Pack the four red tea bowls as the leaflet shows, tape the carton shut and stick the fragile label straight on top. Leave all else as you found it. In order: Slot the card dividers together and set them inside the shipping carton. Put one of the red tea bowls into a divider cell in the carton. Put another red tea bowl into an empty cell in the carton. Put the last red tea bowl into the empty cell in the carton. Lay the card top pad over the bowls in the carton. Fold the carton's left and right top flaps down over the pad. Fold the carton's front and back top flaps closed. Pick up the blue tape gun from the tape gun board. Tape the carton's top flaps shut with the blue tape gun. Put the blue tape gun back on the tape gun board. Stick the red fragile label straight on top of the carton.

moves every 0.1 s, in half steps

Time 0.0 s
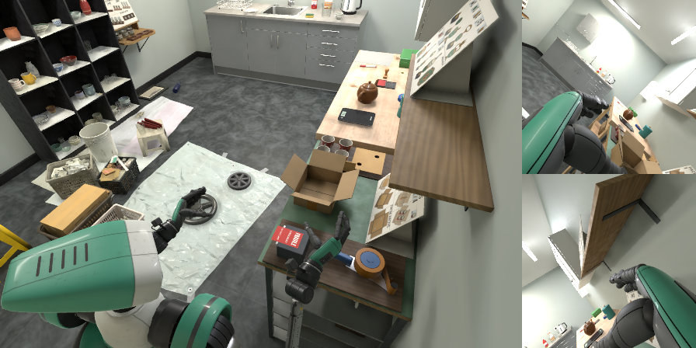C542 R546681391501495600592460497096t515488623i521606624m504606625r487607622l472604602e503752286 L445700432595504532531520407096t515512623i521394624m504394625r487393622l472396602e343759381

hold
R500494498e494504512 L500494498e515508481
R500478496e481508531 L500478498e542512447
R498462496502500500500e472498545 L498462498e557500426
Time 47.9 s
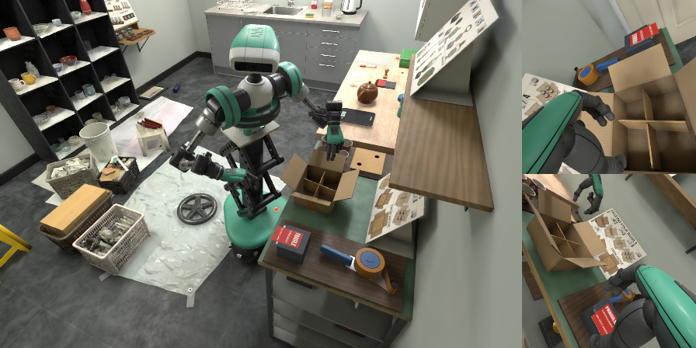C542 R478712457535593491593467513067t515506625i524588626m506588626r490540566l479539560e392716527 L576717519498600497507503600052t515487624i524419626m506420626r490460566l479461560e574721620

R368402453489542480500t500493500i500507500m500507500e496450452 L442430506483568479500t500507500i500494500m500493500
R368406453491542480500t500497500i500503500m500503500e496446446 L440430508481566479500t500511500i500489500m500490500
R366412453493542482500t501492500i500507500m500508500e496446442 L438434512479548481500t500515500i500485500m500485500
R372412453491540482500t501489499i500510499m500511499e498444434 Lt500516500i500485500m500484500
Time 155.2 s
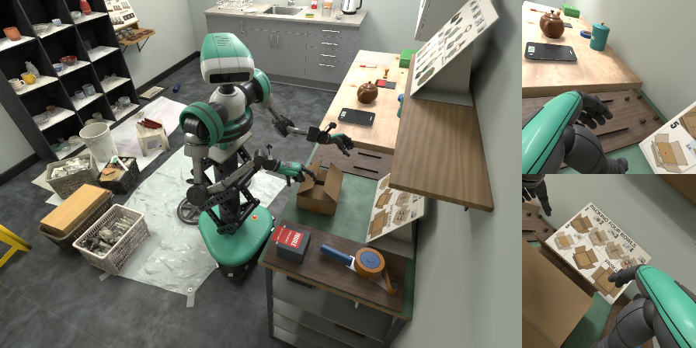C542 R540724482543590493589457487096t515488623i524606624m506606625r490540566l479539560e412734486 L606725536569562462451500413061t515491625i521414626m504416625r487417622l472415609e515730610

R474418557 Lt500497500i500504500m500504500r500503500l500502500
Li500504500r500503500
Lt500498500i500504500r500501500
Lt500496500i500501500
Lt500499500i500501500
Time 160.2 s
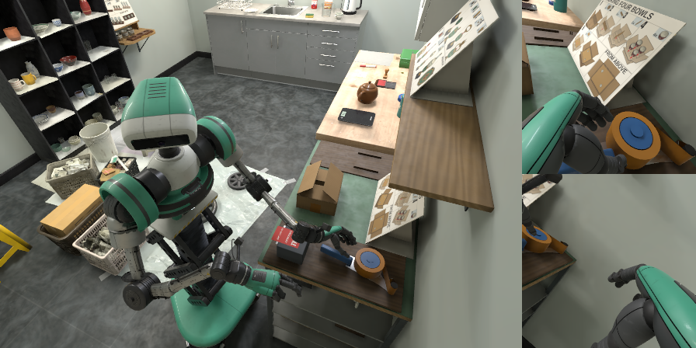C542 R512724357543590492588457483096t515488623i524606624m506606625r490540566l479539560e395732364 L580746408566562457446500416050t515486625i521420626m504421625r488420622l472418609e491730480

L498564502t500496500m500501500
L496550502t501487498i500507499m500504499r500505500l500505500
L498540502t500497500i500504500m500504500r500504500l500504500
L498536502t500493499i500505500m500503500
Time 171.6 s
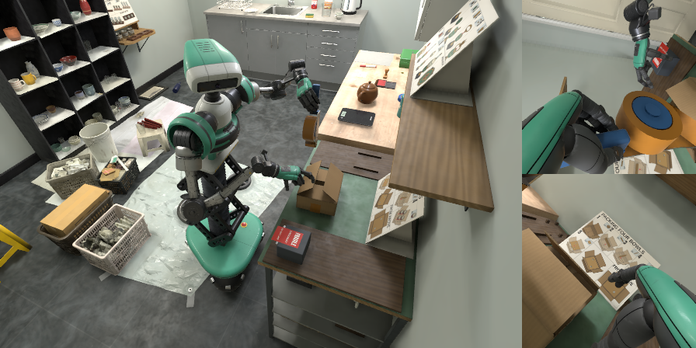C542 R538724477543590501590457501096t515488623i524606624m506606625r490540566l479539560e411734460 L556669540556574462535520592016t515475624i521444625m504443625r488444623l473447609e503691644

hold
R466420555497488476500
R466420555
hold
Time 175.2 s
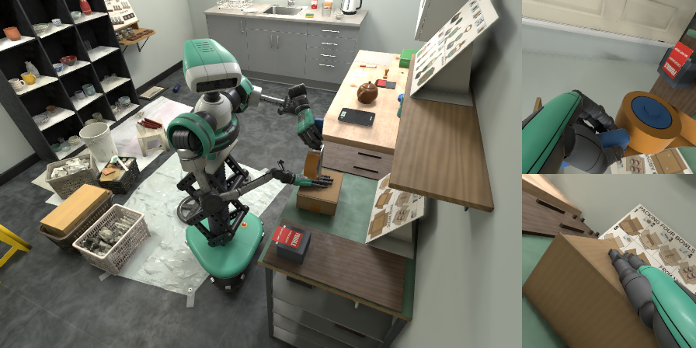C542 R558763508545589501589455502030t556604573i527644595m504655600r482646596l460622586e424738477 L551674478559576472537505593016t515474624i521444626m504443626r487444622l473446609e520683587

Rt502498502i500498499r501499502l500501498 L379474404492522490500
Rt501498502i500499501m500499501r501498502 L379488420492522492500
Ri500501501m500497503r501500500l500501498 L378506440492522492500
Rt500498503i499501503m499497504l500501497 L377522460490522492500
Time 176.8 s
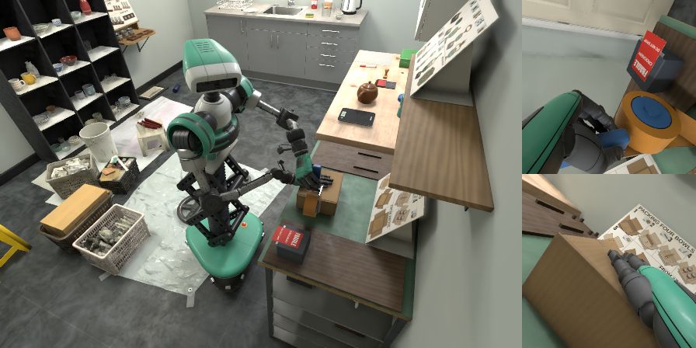C542 R558763508545589501589455502030t556604575i527644596m505653601r483645597l460623585e424738477 L550712461561576480538494592016t515474624i521444626m504443626r487445622l473447609e514696577

Rt501498502r500497503 L377424480
Rt500498502
Ri499497502
Rt500499502 L375426481
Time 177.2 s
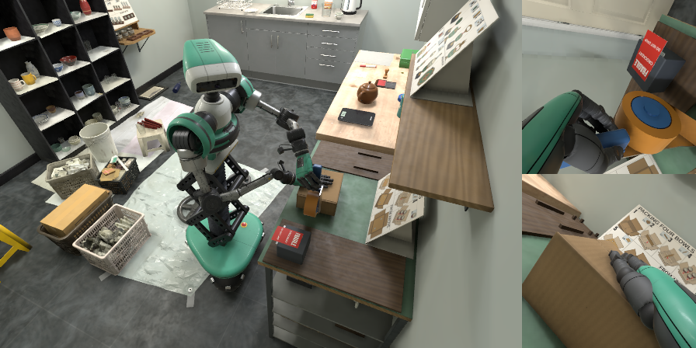C542 R559763508546589502589454502030t554604575i528644596m505654602r483645597l460623585e424738476 L550711460561576480538494592016t515474624i521444626m504443626r487445622l472447609e514696577

Rt503498502
Ri499497503 L375428481488526496500
Rt501499502 L373430481498528490500
Rr499497503 L373432479508528486500
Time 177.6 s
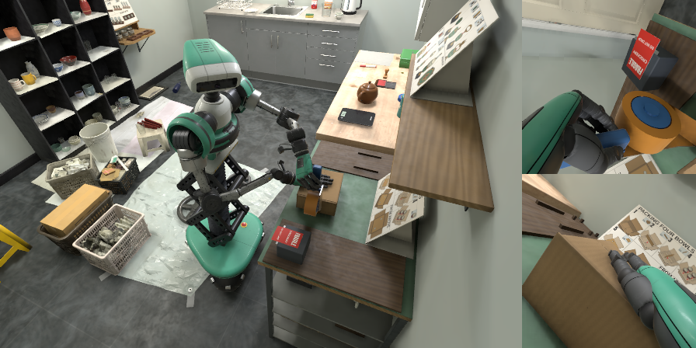C542 R558763508546589502589454502029t555604574i527643596m504654602r482645597l460623585e424738476 L550712461563576485539485591016t515474624i521444626m504443626r487445622l472447609e515694575

Rt501498502 L369436477515530485500
Rt501498502 L365442475517530485500e483440425
Rr500497504 L363450475516530487500t500463485r501502499e481434425
L363454477516530487500e475438425
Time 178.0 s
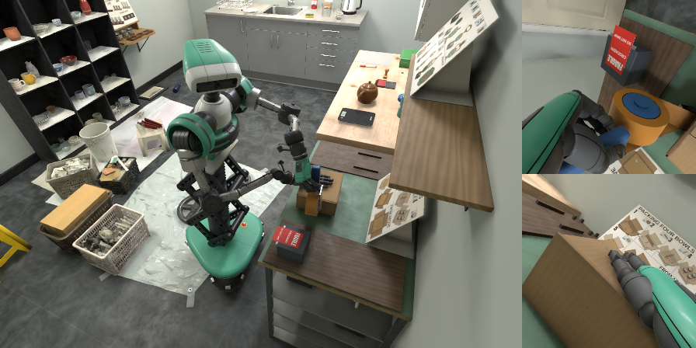C542 R558763508546589502589454502030t555604574i527643596m505654602r483645597l460623585e424738476 L551713462569573502539462584015t520473625i520441626m504445625r488449620l473447609e515683569

Rt500499502 L357462479518532489500t496464485i499528486m500503499r500502499e467444423
Ri499498504 L353464479516532491500e463456423
L349464477506530494500t490466485i500529486r500501500e464476435
Rt501499502i499498503 Lt487467486m501501500
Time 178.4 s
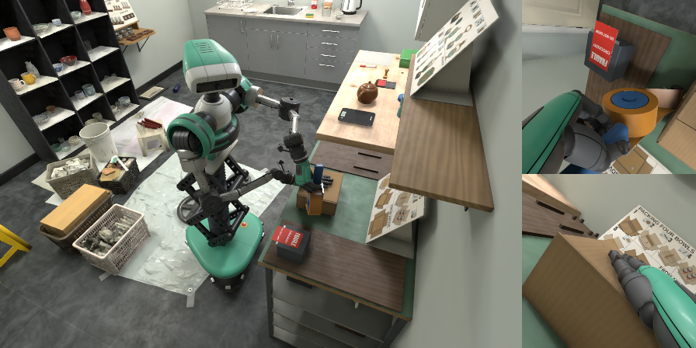C542 R558763508546589501589454502030t555604574i527644597m504654602r482645598l460623585e424739476 L552712463572568511537448577014t526471624i518439626m504446624r488450620l473447609e514673564

Rt502498502i500498503r500497503 Lt485467486
Ri500498502
L343470472492534500500t483468486r500501500
L343476476492544500500e479506465
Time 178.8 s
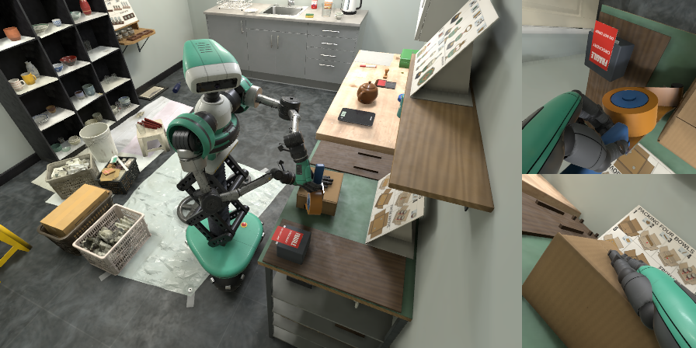C542 R558763508546589501589454502030t556604575i527643597m504653602r482644598l460623585e424739476 L552712463573568509539448576014t525471624i518439626m505446625r488450620l473447609e514673564

Ri500498503m499495505 L341478482492554500500e485502471
Ri500499501 L342478488492556500500e489500478
L340482488494556500500e487504476
Ri500499500r500498503 L342482488494554500500e487516472
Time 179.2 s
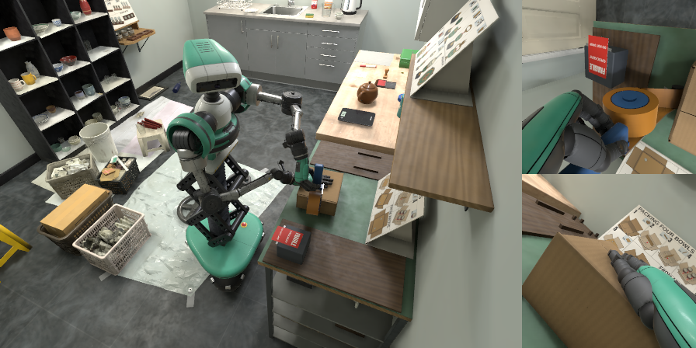C542 R558763508546589501589454502030t556604575i527644596m504653602r482645598l460623585e424738476 L552712463575566491554448566014t525471624i518439626m505445625r488451620l473447609e517669570

Rt501499501r500498503 L342482488494550502500e485526467
Ri500498502 L342484488496540504500e482528457
Ri500497502r500496504 L342484488t484467485m500501499r500501500e478526447
Ri500497503r500495505 Le478522445
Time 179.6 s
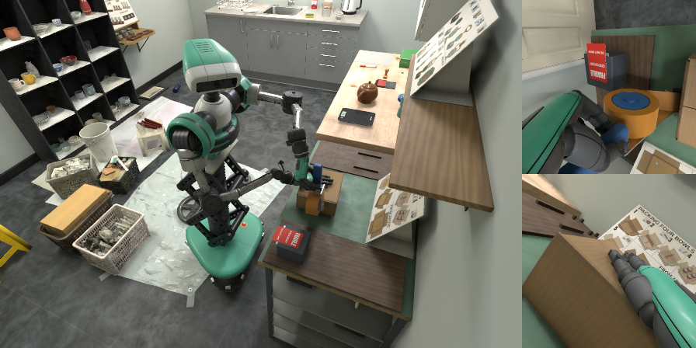C542 R558763508545589501589454502030t556604574i527643596m504654602r483645598l460623585e424738476 L553712463574565483559448561014t524471624i518438626m505445625r488451620l473447609e518670573

Ri499497503r500496504
Rr500498502
Rt500499502 L340484488
L336488492498518504500
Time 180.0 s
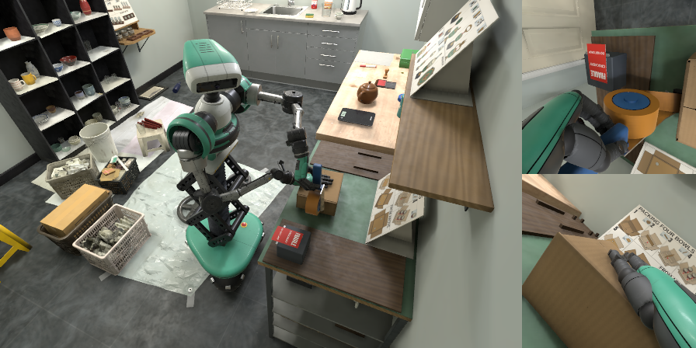C542 R558763508546589501589454502030t556604574i526643596m504654602r482645597l460623585e424739476 L552712463574565483559448562014t524471624i518438626m505445625r488452620l473447609e518670574

Ri500497503m500494506 L336488498498516504500
Rr500497503 L344480502496518506500
L354470505494520508500
Ri500498503 L356466505492520508500t484467485i501530487r500501500
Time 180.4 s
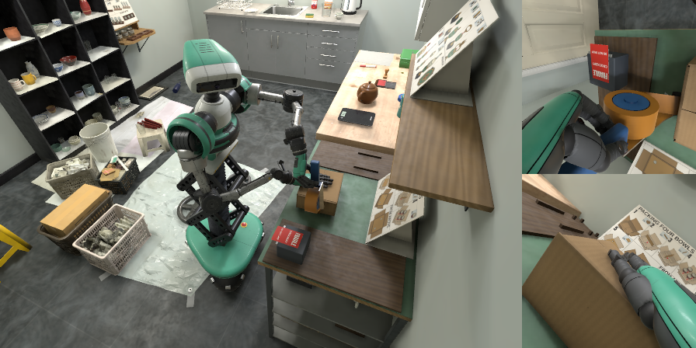C542 R558763508546589501589454502029t556604574i526643596m504653602r482645597l460623585e424739477 L551709465574565483558451565014t524471624i518438626m505445625r488452620l473447609e519669576

Rm500494507 L358464507490522508500
Ri500497504 L358466507492522508500
L360466507492522508500i500530487r500499500
Ri501497504 L362466507492522508500
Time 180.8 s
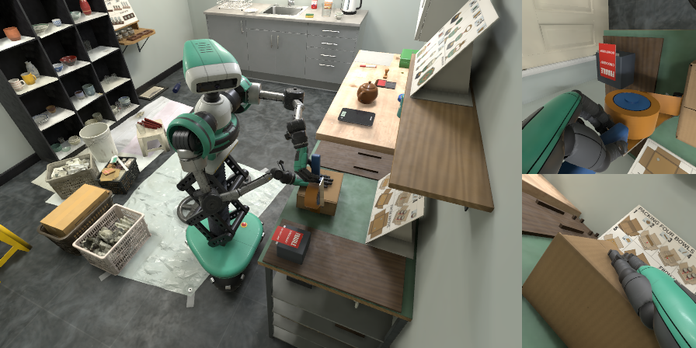C542 R558763508546589501589454502030t556604574i526644596m504653602r482645597l460623585e424739476 L552705468572566479559457568015t524471624i520438627m505444625r488452620l473447609e520670581

Ri501498503 L364468511490520508500
L365472515486518511500i499529487r500501500
Rm500494506 L367474517484518513500
Ri500498502 L367472517482516513500
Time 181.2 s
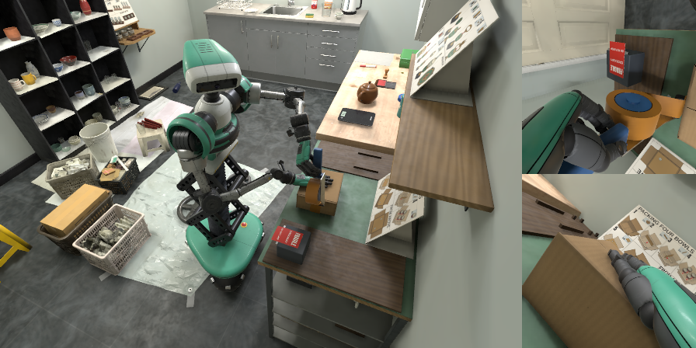C542 R558763508546589501589454502030t556604574i527644597m504653602r482645597l460623585e424739477 L554702473568568473560469574015t523471624i519438627m505444625r488452620l473447609e522673589

Ri500499502 L365472515482516513500m500503499r500499500
L367472515482516513500
Rt500498502 L369470513481516515500
Ri500497504r501498503 L369472513479516519500i500529487r500502499e497530484
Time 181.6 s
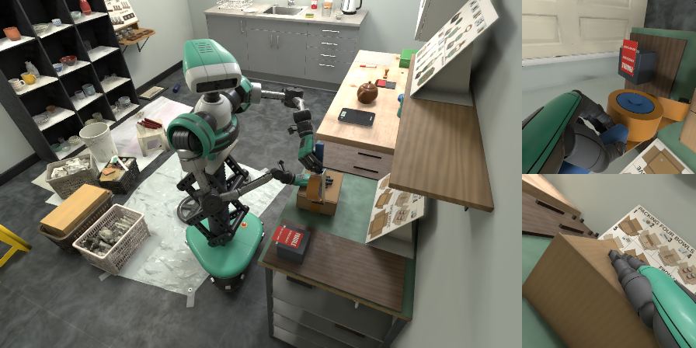C542 R558763508546589501589454502030t555604574i527644596m505653602r482645597l460623585e424739476 L555700477564569466559484579015t521471624i519438627m505443625r488451620l473447609e522677598

Ri500496504 L369472513477514521500e495536486
Ri500495505 L369474515475512521500e495540482
Rt503498502i499496504r499498502 L369472513475510521500
Ri499498502r499498502 L372470511473510521500
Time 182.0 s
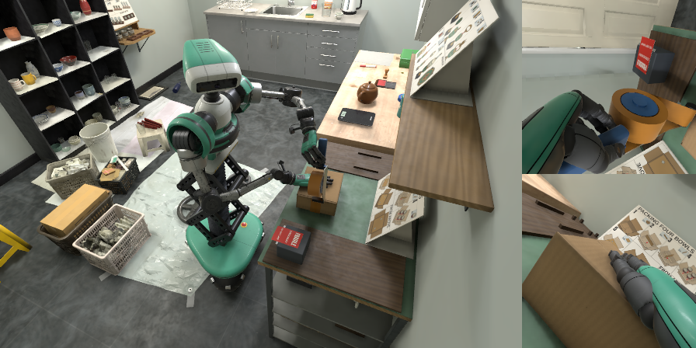C542 R559763508546589502589454502030t555604575i527643597m505653602r483645598l460623585e424738476 L558699483559569459554504584016t518472625i521440626m505443625r487449621l473447609e521682608

Rr499499501 L370468505475512521500
Rt500499502r499498502 L366472495
Rt501499502
hold
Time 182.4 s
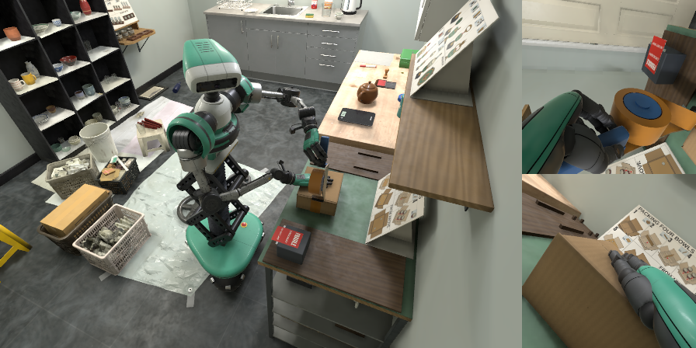C542 R558763508546589501589454502030t555604575i526644596m504653602r482645597l460623585e424738476 L559700485557569455551513585016t517473625i521440626m505443625r487448621l473447609e520685613

Lt490465484r501506497
Rt502498502 L360468485494518508500
L366468493488516512500
Ri501497503r501498502 L372468501481512515500
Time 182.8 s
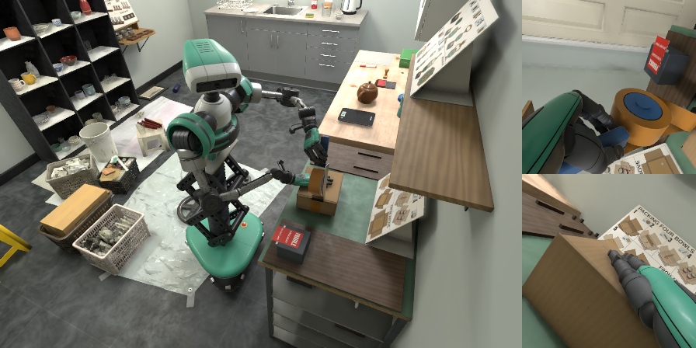C542 R558763508546589501589454502030t556604575i526644596m504653602r482645597l460623585e424738477 L560700487555570454549518585016t516473625i521441626m505443625r487448621l473447609e519686615

L376466506479510517500
L378464506481512515500
Rt501499501 L376462506486514511500
L374462503490516510500
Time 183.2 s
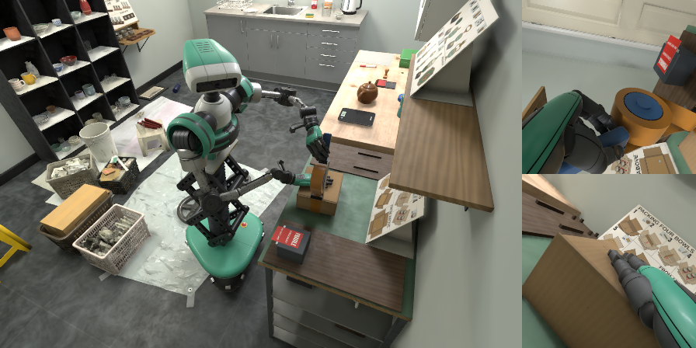C542 R558763508546589501589454502030t556604574i527644596m504653602r482645597l460623585e424738477 L562700493552569451542530586016t516474625i521441626m505443625r487448621l473447609e516689622

L374464503492518508500
R486416550 L372466499
R470408553507490484500 Li498524489m500502500r502508496
R450400554506490486500i500497504 L361466475
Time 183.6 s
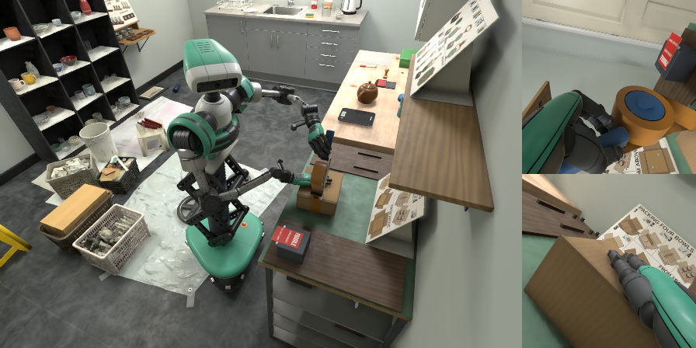C542 R556762509544590501590456501029t556603575i527643597m504652603r483644598l460623585e423739476 L565700497552569450541531586017t515474624i522442626m505443626r487448621l473447609e514689627

R432402552504490490500m500495506r500498502
R422408549504490496500t499501500i500499501r500501500
R416420545504490502500t499501499i500502498r500502499 L355466471
R416432541504490506500t500500499i500503497m500504496r500501499
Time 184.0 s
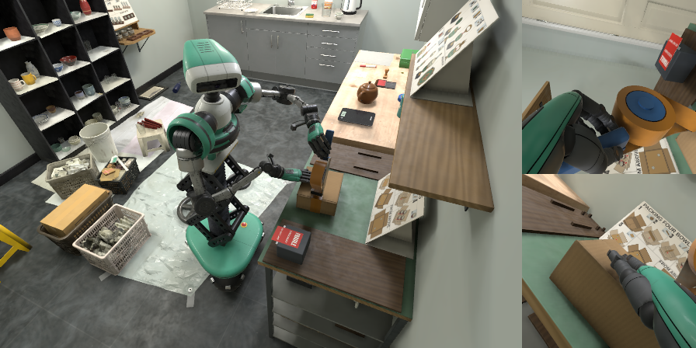C542 R541758511535594501594465502027t556604575i527642598m504649608r482645598l460623585e416739473 L564700497552569450541531586017t515474625i523442626m505443626r487447621l473447609e514689627

R423442537502492506500t499501499m500505494
R437452534502492504500
R461464531i500500499r500499500
R481470527r500502496
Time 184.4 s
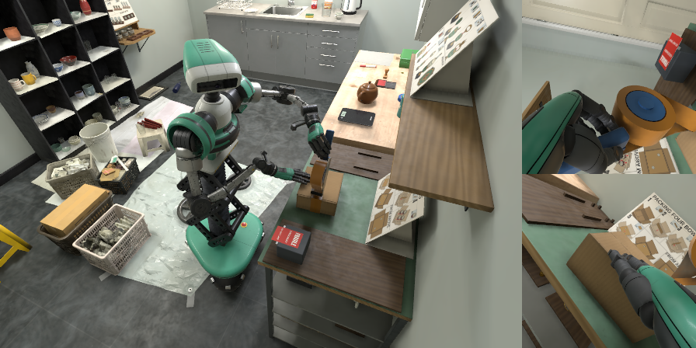C542 R532758512527596501596473503030t556604574i527644597m504654601r482644599l460623585e412739471 L564700497552569450541531586017t515474625i523442626m505443626r487447621l473447609e514689627

R489468526t501500500m501499501r500502497
R489464526i500500501
Rt499500500r500500499
R491460526502494492500i500498503r500497503
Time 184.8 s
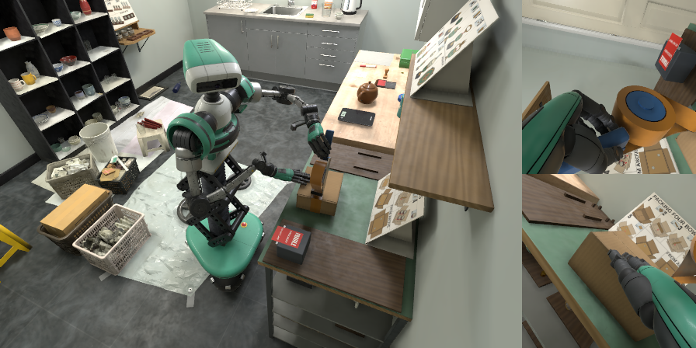C542 R531759513528596501596472503032t555604574i527646595m504656598r482646596l460623585e411739471 L564700497552569450541531586017t515474625i523442626m505443626r487447621l473447609e514689627

Ri500499501r500499500
Ri500498503m502496505r501496503
Ri500497503r501498500 L361468479
Rm502495506r501496502 L368470499494522506500
Ri501498502m502494507r501498500 L381472524
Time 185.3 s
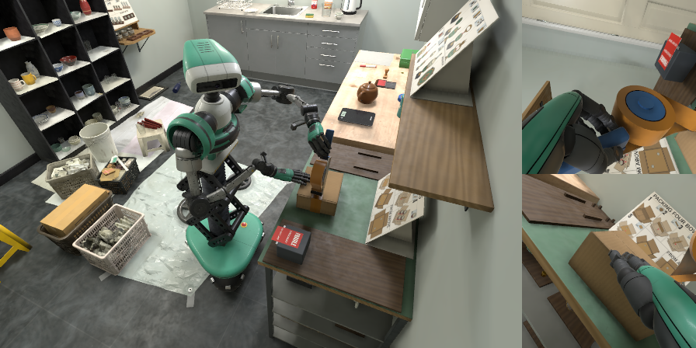C542 R531759513527596502596473502032t555604574i527646594m504657597r482647594l460623585e411739471 L565700499552569450540532586017t515474625i523442626m505443626r487448621l473447609e513689629

Ri500495505m502494508r500500498 L391474538494522504500e509520468
Rm502493508r501498500 L398476544494522500500e509518472
Rm503492510r501498502 L406476545496522494500e509520472
Ri501496505m503490511r500498503 L410478547498522488500t493463485r502509496e513520466
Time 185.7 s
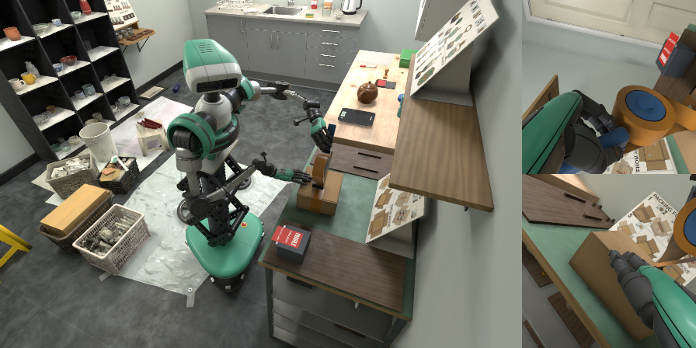C542 R531759513527596502596473502032t555604574i526645594m504657597r483646593l460623585e411739471 L569701512551568447539537584017t515474625i523442626m505443626r487448621l473447609e508688639

Ri501495505r500498504 L414478551501522486500
Ri501495506m503489512 L418480555501522486500
Rr500498504 L422480557501520486500
Ri500492508m503489512 L424482559
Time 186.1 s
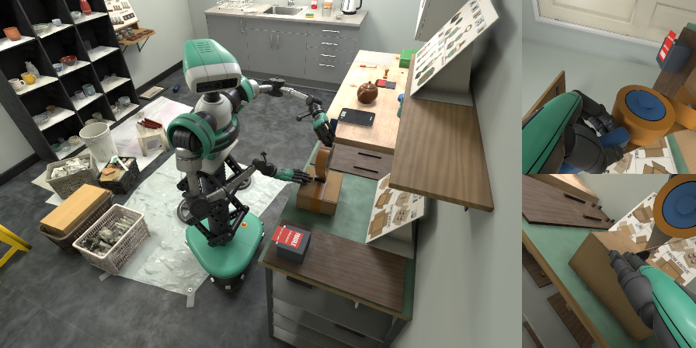C542 R531759513528596502596472502032t555604574i527645595m504656598r483646595l460623585e411739471 L574702524550567445538540583017t515475625i523442626m505443626r488448621l473447609e501688647

Ri500494507m503488513r500497504 L426480561503520486500
Ri500494507m503487513 L430480562503520486500
Ri500494507m503487513r500497504 L430482562503518486500e532526457
Rm503487514r500497504 L432482560501518486500e536526455
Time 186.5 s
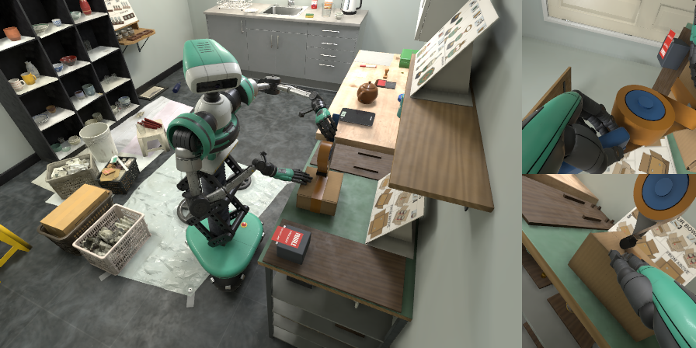C542 R531759513528596503596472502031t555604574i527644596m504655599r482646596l460623585e411739471 L578703536549566443538543582017t515475625i523442626m505443626r488448621l473447609e496687653

R491460522m503487514r500497505 L426492555502518488500e538538451
Ri500494507m503486514 L422510551502518494500
L418530553502518500500t494463484i496524488r501509495
Ri501493507m504485515 L414544553502516502500
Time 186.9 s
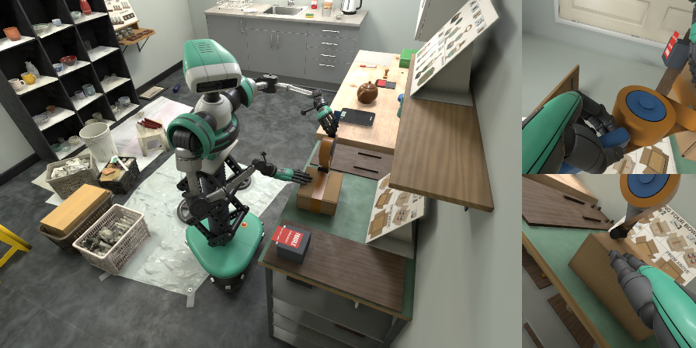C542 R531759513528596503596472502031t555604574i526644596m504655600r482646597l460623585e411739471 L582704545547563439537549579017t515475625i523443626m505443626r488448621l473447609e492687656

L408556551502516508500
L406558551497516514500e534574443
Ri501494507 L408560553495516516500e534582439
L408562551491514518500e530588437
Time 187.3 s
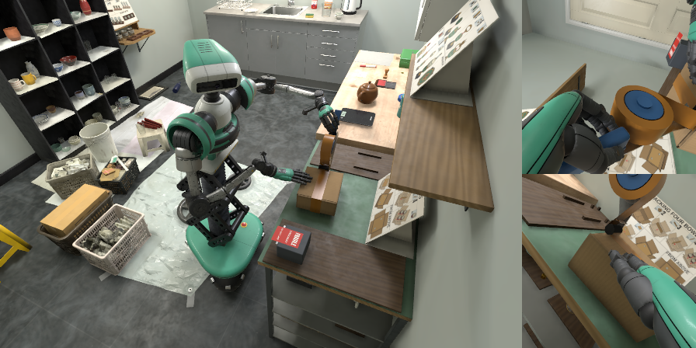C542 R531759513528596503596472502030t555604574i527644597m504655600r482646597l460623585e411739471 L585707553545560435536555576017t516475625i522442626m505444626r488449620l473447609e490690657

Rm504485515 L408566543485510519500e529602429
Ri501494506 L407562531477510523500t497462485i497521489l498501500e527620415
Ri501495506m505484515r500496503 L405558525473510523500t502460486i497517492m499500500r502513493l500505498e525624405
Ri501494506m505483516 L409562523475510517500t503460486e528614401
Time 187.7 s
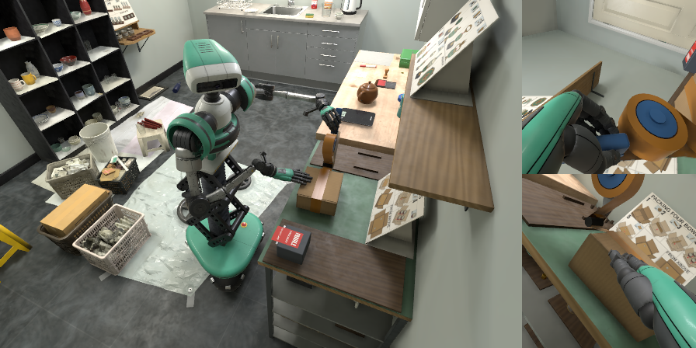C542 R531759513528596504596472501031t555604574i527644596m504656600r482646596l460623585e410739471 L587709560541554427529568567016t509477624i521448624m505444626r488444622l470445610e487701654

Ri501493507m505482516r500497502 L407564515475512515500t504460485i498517491l502503499e532604395
Ri501492508r501495504 L404566507474516513500m501501499r501511494e536592391
Ri501493507m505482516r501497503 L402562500474518511500t505460485e542578389
Rm505482517r500498502 L400552490478518507500i497516492e546562394
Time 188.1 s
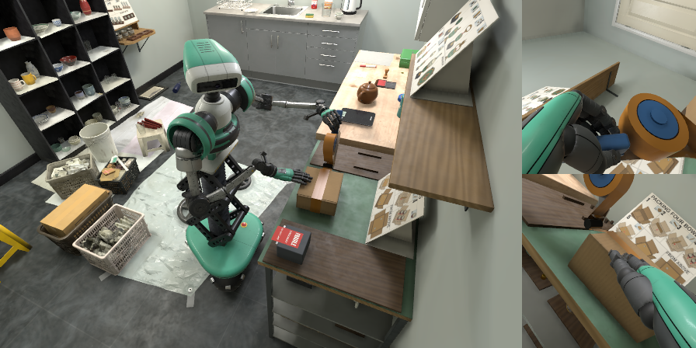C542 R532759513529596503596471502030t555604574i527643597m504654600r482645596l460623585e411739471 L590715566539544419523581554016t509478624i523449624m505444625r489444621l471445610e485714645

L397542478t506460485l502504499e547542410
Rm505481517 Lt507460485m499500500r500511494l503504499
L391526464500520500500
Rr500498503 Lt507460485r501511494
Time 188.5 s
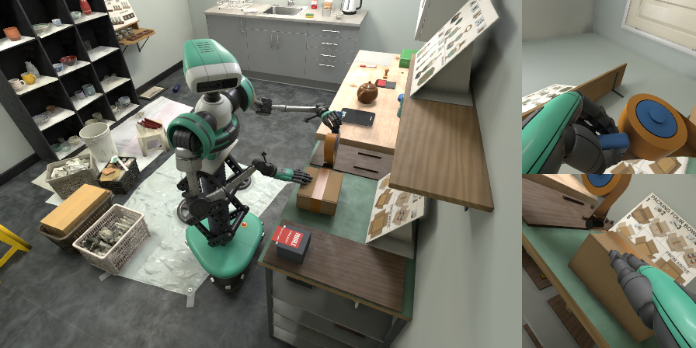C542 R531759513529596503596471502030t555604574i527643597m504655600r482645596l460623585e410739471 L590717568538540417521584550017t510477624i521447624m504443625r487444621l471445610e485717642

Rm505480518 Lm500501500
Rr500497504 L391526464498518500500t507460485
Ri500494506r500496505
Rr500495506 L390528456492518504500
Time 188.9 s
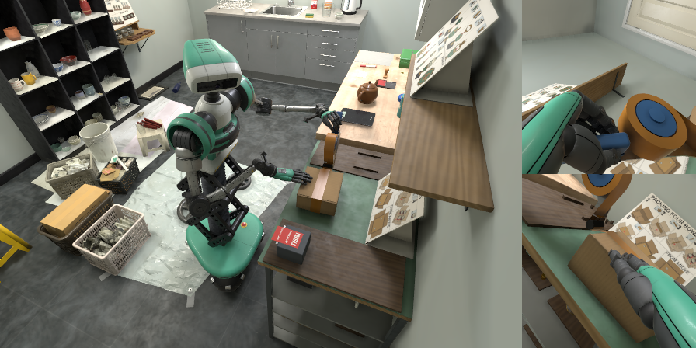C542 R532759513529596503596471502030t555604574i527643597m504654601r482645597l460623585e410739471 L590717568538540416520584550017t511477624i521447625m504444626r488444621l471445610e485717642

Rm505479518r500494507 L388528444482514511500t508460485e533546409
Rr500495506 L386522438480512513500e528552403
Rm505479518 L388510436482514509500e531540411
L394488442488514502500t509460485l504503498e541526419
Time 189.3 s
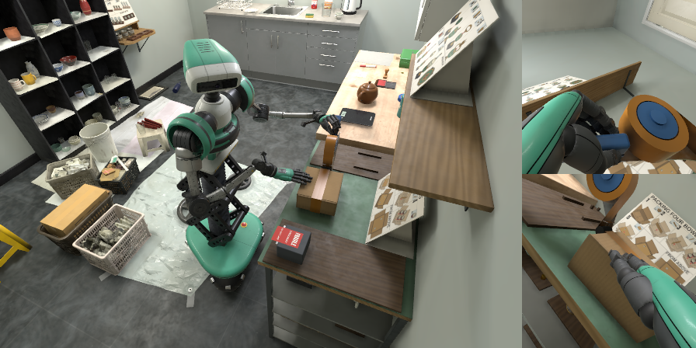C542 R532759513529596504596471501029t555604574i527643597m504654601r482645597l460623585e411739471 L589719564538534414509591540017t509478624i521449624m504444626r488444621l471445610e481725637

Rm505479519 L394476442492516496500t511459485i499515492m500508495r501509495e547516426
L394478442492518494500t512458485i499514493l504505498e552510432
L398486448t514458485i500513494m500505497l505506498e554506434
Rr501495506 L400498454490520492500t516457484i501511494m501503498e554508434
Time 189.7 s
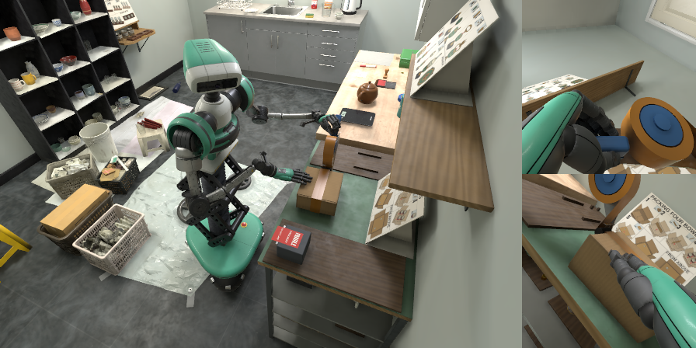C542 R531759513529596504596471501030t555604574i526643597m504655601r482645597l460623585e410739472 L588717561538534414507592539016t508479624i519450623m504446624r488444621l471442610e479727635

L401504458e554506432
Rr502496505 L401508458490520492500t517456484i501510495
Rm506478519r502495505 L401506458488520492500t517456484l503506497
L400506456t518456484
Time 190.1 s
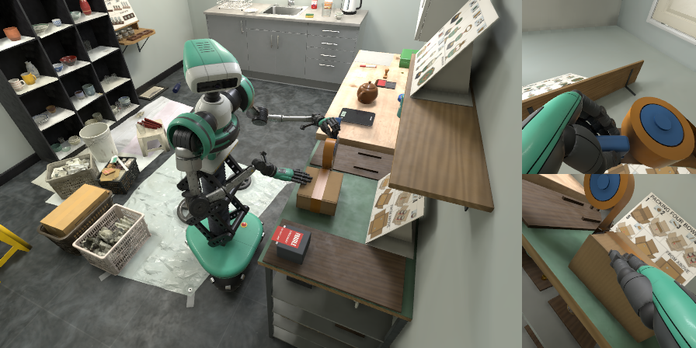C542 R531759514529596504596471501030t555604574i526643597m504655601r482646597l460623585e410739472 L588722562538532413507593537016t509479624i522450623m505446624r489444621l472442610e479728633

Rr502494506 L402504456488520490500i498511495m500503499
Rm507478519r502494506 L402494456t519456484l504505498
Ri502495506m507477519r502494506 L400482454t519456483
hold
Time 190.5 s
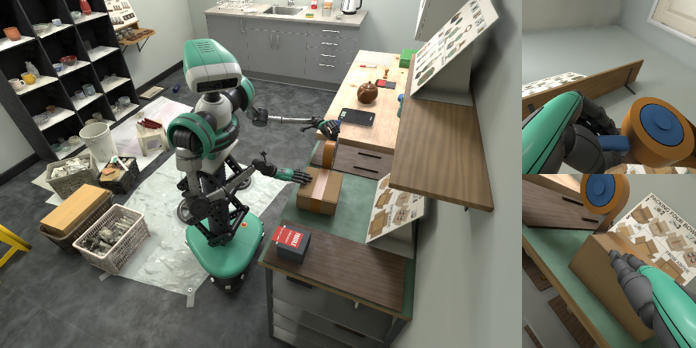C542 R531759513529596504596471501030t555604574i527643597m504654601r482645597l460623585e410739472 L588725562538532413506593537016t509479625i521450624m505446624r489444621l472441610e479729632

Lt520456483i499511495l503505498
Rm506477519
Ri501496505r502494506 L402476456492520490500m500502499
L407482473500520488500i499511495
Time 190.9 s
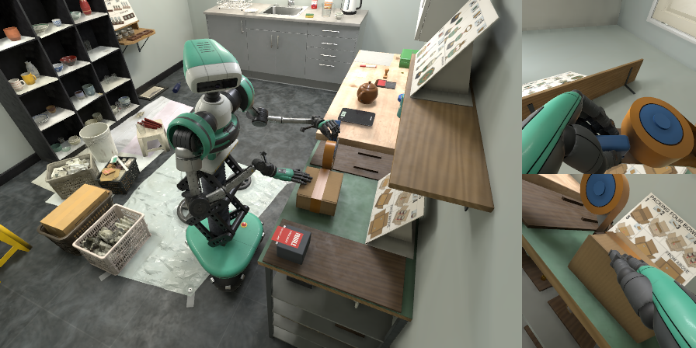C542 R531759513529596504596471501029t555604574i527643598m504654601r483645597l460623585e410739471 L588726563538533414506592538017t511479625i520449624m504445624r489444621l472442609e479729632

Rm507476519 L412486489509522484500
Ri501496504r501493507 L416478495517522485500l503504499
Ri501495505 L416466499523520485500t512461484i501519491m500505497l501501500
Ri500496504 L418444505527514485500t506466486i501524488m500507496r500506497
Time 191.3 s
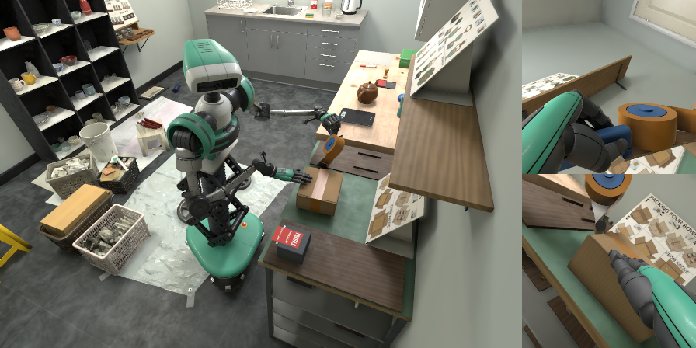C542 R532759513529596504596471501029t555604574i527642599m505653602r483644598l460623585e410739471 L592719570539543419513585551012t527469623i515440626m504444625r489451617l475445608e483723637

Ri500497503m505477519r501493507 L418432509531512485500t499471488i503528487m500508496l498498501
Ri500497502m505477519 L414434503531510485500t495471489i503528487
Rr500493507 L414436499529508485500e563468478
Ri500498502 L409442483524506489500t493469488m501505498l499501500e563478464
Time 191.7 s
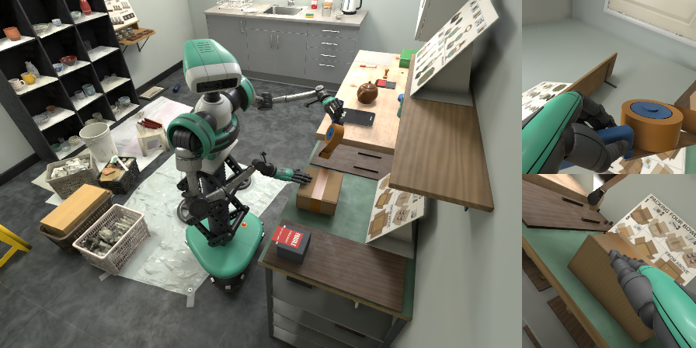C542 R532759513529596504596471501029t555604574i527642599m505653602r483644598l460623585e410739471 L592700571543556429520570568014t526472624i522441626m504445624r488449618l473444609e486712647

Ri500498501 L407444469520504489500e566482458
Ri500498501r501494507 L404446455516506489500t494466487i498526488e570486450
R489456520i501499500 L400446446514506489500e574488443
R485424519i501499499r501495506 L392448436514508487500t494466486i498525488l501501500e576488437
